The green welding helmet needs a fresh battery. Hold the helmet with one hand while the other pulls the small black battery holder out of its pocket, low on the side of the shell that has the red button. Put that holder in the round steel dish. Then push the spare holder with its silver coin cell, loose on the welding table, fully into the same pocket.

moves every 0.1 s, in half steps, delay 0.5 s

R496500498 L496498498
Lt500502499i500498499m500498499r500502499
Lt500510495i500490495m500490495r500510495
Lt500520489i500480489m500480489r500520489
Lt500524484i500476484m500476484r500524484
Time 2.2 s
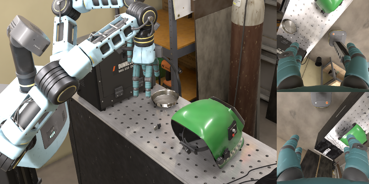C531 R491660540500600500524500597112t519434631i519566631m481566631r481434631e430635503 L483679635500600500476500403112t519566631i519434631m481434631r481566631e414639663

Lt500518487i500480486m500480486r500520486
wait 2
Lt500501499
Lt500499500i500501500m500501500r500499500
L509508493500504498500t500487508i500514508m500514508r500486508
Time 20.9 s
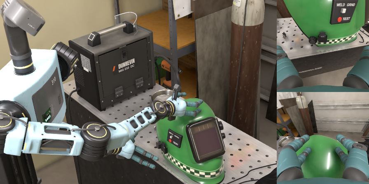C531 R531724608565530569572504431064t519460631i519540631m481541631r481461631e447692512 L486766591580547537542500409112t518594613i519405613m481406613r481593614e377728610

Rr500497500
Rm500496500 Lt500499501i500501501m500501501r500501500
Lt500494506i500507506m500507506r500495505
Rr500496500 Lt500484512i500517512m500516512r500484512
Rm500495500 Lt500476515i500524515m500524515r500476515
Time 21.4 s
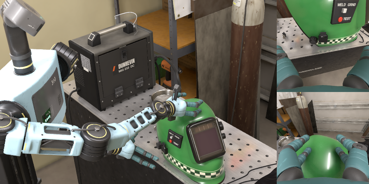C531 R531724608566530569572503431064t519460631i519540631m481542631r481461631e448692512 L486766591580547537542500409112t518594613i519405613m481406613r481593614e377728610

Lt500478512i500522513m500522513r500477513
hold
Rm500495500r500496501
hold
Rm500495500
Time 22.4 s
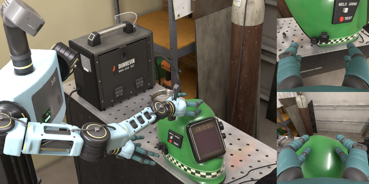C531 R531724607566530569572502431064t519460631i519540631m481541631r481460631e448692512 L485766591580547537542500409112t518566631i519433631m481433631r481566631e377728610

Rr500497500
hold
Rm500494501
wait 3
Rm500495500 L504502504t500488500i500512500m500512500r500488500
L508504505
L513508507t500489500i500511500m500510500r500489500
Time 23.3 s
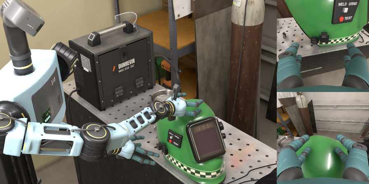C531 R531724607566530569572502431064t519460631i519540631m481540631r481459631e448692512 L485766591580547537542500409112t518566631i519434631m481434631r481566631e377728610

Rr500498500 L517510507t500489499i500510499m500510499r500490499
Rr500499499 L521512508500500502500t500489497i500511499m500510499r500489499
L521512508t500489492i500511495m500510498r500489495
L523512510t500483483i500513487m500511489r500488487
Rm500495500 L521510510t500485484i500517483m500515485r500483483
L523510510t499488488i500514485m500515484r500486485
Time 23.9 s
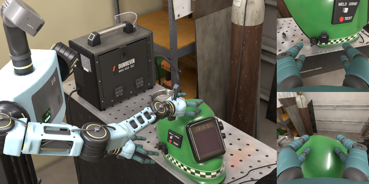C531 R531724607566530569572502430064t519460631i519540631m481540631r481459631e448692512 L486766591581546537542500409093t518554631i519445631m481445632r481555632e378728610

Rr500499501 L523508510t499493493i500510489m500512487r500489489
L523508510t500498497i500506493m500509491r500493493
L523506510t500498498i500502497m500503496r500498497
L521506512i500502498m500502498r500498498
L523504512m500501499
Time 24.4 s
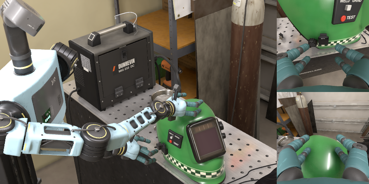C531 R531724607566530569572502430064t519460631i519540631m481540631r481460630e448692512 L490769592580547537542500409051t519531616i519464621m481462624r481536621e381730609

L521504512t500495497i500508496m500507496r500493496
L519504512t500498499i500503499m500502499r500498499
Rr500499501 L515502509t500501500i500499500m500500499r500501500
L513502509
Lt500502501
